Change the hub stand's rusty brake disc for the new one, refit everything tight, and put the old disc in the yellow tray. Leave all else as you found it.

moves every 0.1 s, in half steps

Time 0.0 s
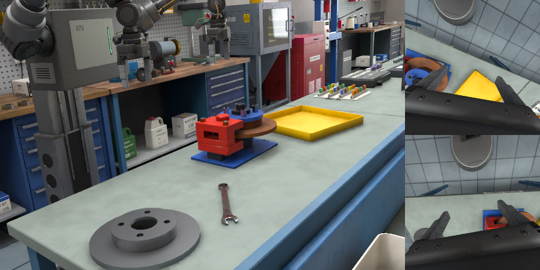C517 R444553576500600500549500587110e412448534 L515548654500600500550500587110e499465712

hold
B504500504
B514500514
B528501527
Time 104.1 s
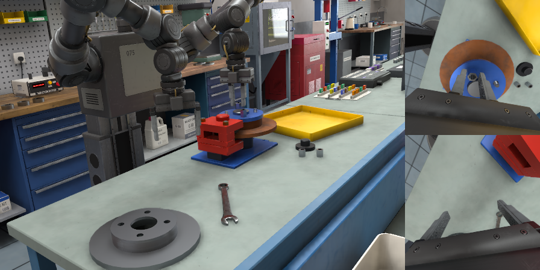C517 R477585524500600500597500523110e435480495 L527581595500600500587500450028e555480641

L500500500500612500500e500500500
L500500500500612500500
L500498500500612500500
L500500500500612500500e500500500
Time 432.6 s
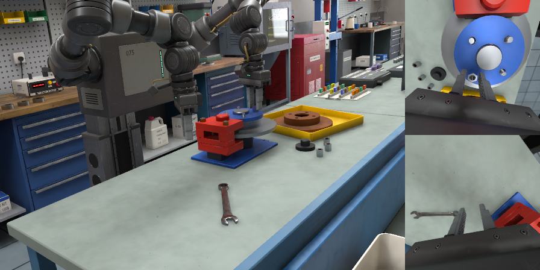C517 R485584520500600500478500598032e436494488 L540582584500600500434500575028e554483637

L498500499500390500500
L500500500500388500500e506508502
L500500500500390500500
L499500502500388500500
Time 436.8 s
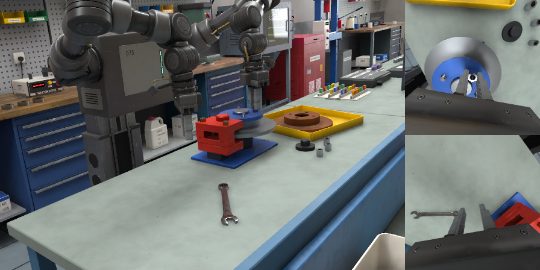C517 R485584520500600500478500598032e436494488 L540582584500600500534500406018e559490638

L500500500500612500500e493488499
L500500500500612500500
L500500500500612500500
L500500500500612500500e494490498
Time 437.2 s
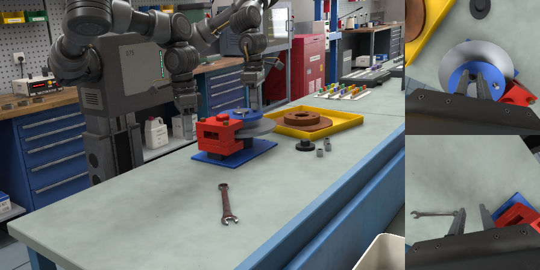C517 R485584520500600500478500598032e436494488 L540582584500600500453500412018e558488638

L500500500500612500500
L500500500500610500500
L500500500500610500500e493488499
L500500500500612500500
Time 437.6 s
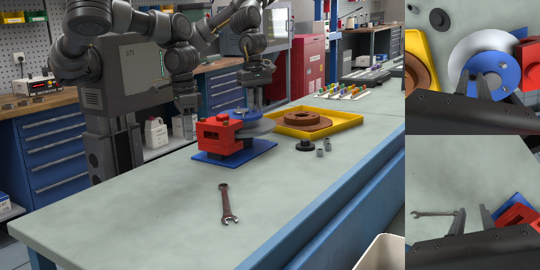C517 R485584520500600500478500598032e436494488 L540582584500600500403500475018e556486638

L500500500500612500500
L498500499500612500500e494488501
L498500499500610500500
L498500499500608500500
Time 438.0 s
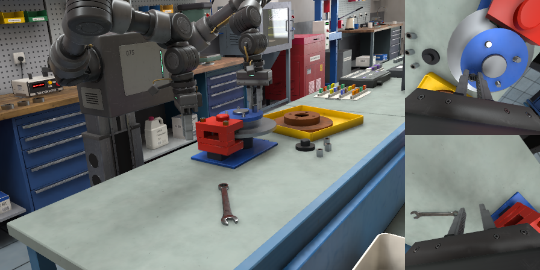C517 R485584520500600500478500598032e436494488 L540582584500600500416500554018e555484637

L498500499499600502500e493490499
L498500499499592502500
L498500499500576500500
L498500499500564500500
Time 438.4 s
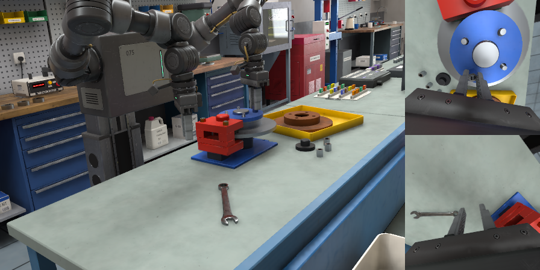C517 R485584520500600500478500598032e436494488 L540582584500600500465500594018e553482637

L498500499500556500500
L498500499500552500500
L497500500500534500500
hold
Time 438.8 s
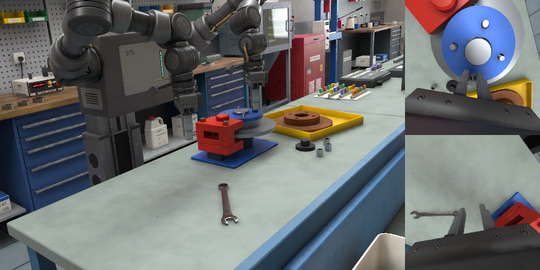C517 R485584519500600500478500598032e436494488 L540582584500600500493500600019e553481637

L500500500
hold
L500500500500502500515
hold
hold
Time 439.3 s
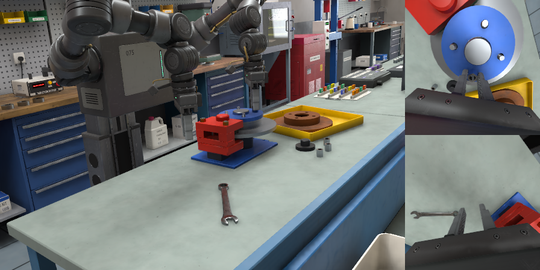C517 R485584519500600500478500598032e436494488 L540582584500600500493500600030e553481637

hold
hold
hold
L500484500
L500470500
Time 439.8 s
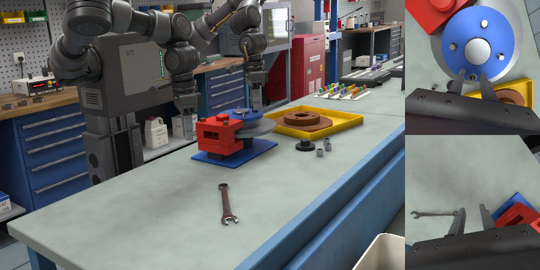C517 R485584519500600500478500598032e436494488 L540581584500600500494500600034e553481637

L505460497500494500500e486474512
L513460490500482500500e485476509
L528474481500464500500
L542492469500446500500
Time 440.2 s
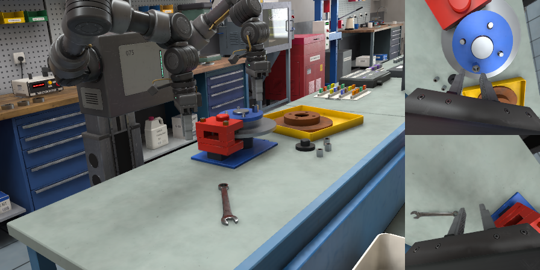C517 R484584520500600500478500598032e436494488 L543574582500600500480500598034e550477639

L558506459500426500500
L569516450500408500500
L569530450500402500500
L565540452500402500500
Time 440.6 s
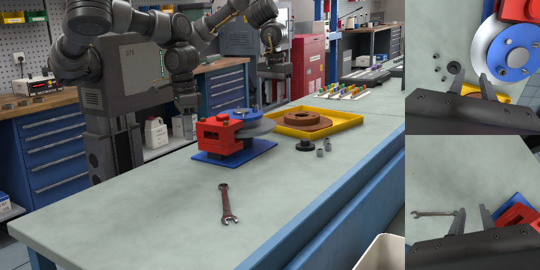C517 R485584519500600500478500598032e436494488 L557577572499600500426499567034e553485631

L564550454498400499500
L563554455500400497500
L564558456501398498500
L561556454501400498500
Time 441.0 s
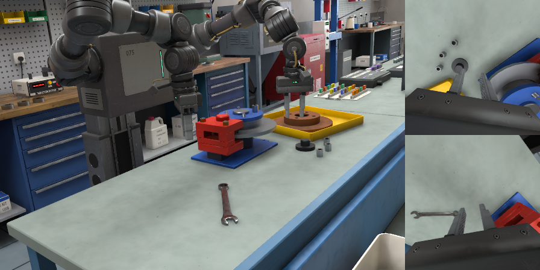C517 R485584520500600500478500598032e436494488 L571588562499600500400499497034e555499620

L561554454500404497500
L559554457500406497500
L547546466498422499500
L535538474498444499500
